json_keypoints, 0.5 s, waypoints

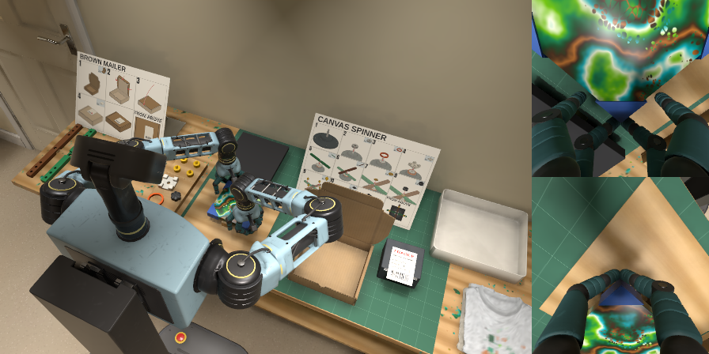R 413 -70 41, 0 0 -100, -71 71 0, 0, tips 19 -7 131, 19 6 131, -19 53 131, -19 -54 131. L 553 70 40, 0 0 -100, -71 71 0, 90, tips 18 53 131, 19 -53 131, -19 -6 131, -19 7 131. Base. Camera -266 -450 1270, 57 26 -78, 42 -91 0
{"right": {"points": [412.9, -70.6, 161.2, 419.7, -77.5, 41.2, 405.6, -63.3, 41.2], "thumb": [18.5, -7.2, 130.7], "index": [18.6, 6.4, 130.6], "middle": [-18.6, 53.5, 131.0], "ring": [-18.6, -53.6, 130.9]}, "left": {"points": [553.5, 69.8, 160.1, 514.4, 108.4, 40.2, 591.9, 31.0, 40.0], "thumb": [18.4, 53.0, 131.0], "index": [18.6, -52.8, 131.4], "middle": [-18.6, -6.3, 130.5], "ring": [-18.6, 6.7, 130.6]}, "base": [0.0, 0.0, 0.000]}

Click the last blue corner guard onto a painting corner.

{"right": {"points": [413.0, -71.0, 161.0, 437.5, -95.8, 41.0, 387.9, -46.0, 41.1], "thumb": [18.4, -33.9, 131.0], "index": [18.6, 35.0, 130.8], "middle": [-18.6, 34.5, 131.0], "ring": [-18.6, -34.6, 130.9]}, "left": {"points": [553.8, 70.2, 160.1, 522.7, 100.9, 40.2, 584.4, 39.4, 40.1], "thumb": [18.4, 40.3, 131.0], "index": [18.6, -41.4, 131.4], "middle": [-18.6, -34.9, 130.8], "ring": [-18.6, 35.0, 130.8]}}
